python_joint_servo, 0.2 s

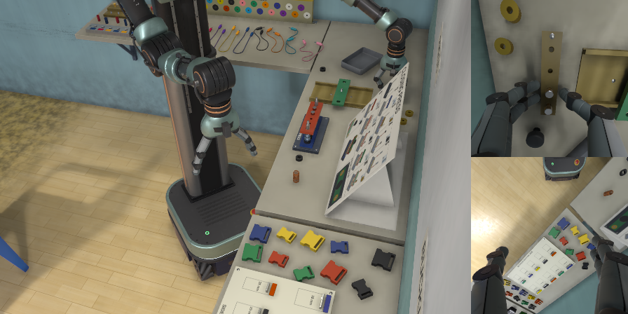R joints 45 -8 68 -6 -112 -87, 619 -170 322, 0 0 -100, 0 100 0, 126, tips 0 -75 146, 12 74 147, -12 74 147. L joints -5 46 56 54 -63 18, 318 615 53, 0 0 -100, -71 -70 0, 29, tips 0 24 146, 12 -23 147, -12 -23 147. Torso joints 901. Base. Camera 1412 -460 1102, -68 27 -68, 44 90 -8
right.servo_j([0.780, -0.141, 1.178, -0.109, -1.961, -1.514])
right.gripper.move(0.126)
right.move_thumb(0.000, -0.075, 0.146)
right.move_index(0.012, 0.074, 0.147)
right.move_middle(-0.012, 0.074, 0.147)
left.servo_j([-0.081, 0.809, 0.979, 0.946, -1.100, 0.308])
left.gripper.move(0.029)
left.move_thumb(0.000, 0.024, 0.146)
left.move_index(0.012, -0.023, 0.147)
left.move_middle(-0.012, -0.023, 0.147)
torso.move(0.901)
base.move(0.000, 0.000, 0.000)

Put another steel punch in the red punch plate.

right.servo_j([0.779, -0.141, 1.180, -0.109, -1.961, -1.514])
left.servo_j([-0.059, 0.790, 0.940, 0.931, -1.087, 0.286])
left.gripper.move(0.030)
